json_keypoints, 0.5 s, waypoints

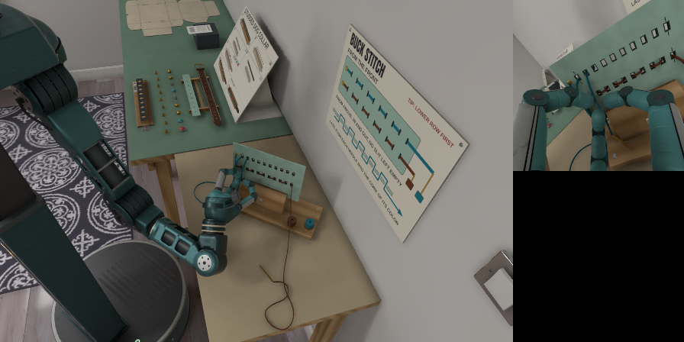R 321 -369 155, 98 18 0, 9 -49 -87, 16, tips 0 -16 136, 14 8 136, -14 8 136. Base. Camera -194 -753 889, 56 37 -74, 59 -81 4
{"arm": {"points": [202.5, -389.9, 154.6, 318.9, -359.6, 170.4, 322.2, -377.5, 139.0], "thumb": [0.0, -16.3, 136.2], "index": [14.4, 8.3, 136.2], "middle": [-14.2, 8.2, 136.4]}, "base": [0.0, 0.0, 0.000]}

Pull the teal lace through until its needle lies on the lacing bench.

{"arm": {"points": [214.4, -356.7, 137.5, 334.7, -343.8, 147.1, 333.5, -358.6, 114.0], "thumb": [0.0, -16.3, 136.3], "index": [14.4, 7.9, 136.3], "middle": [-14.9, 8.1, 136.4]}, "base": [0.1, 0.0, 0.000]}
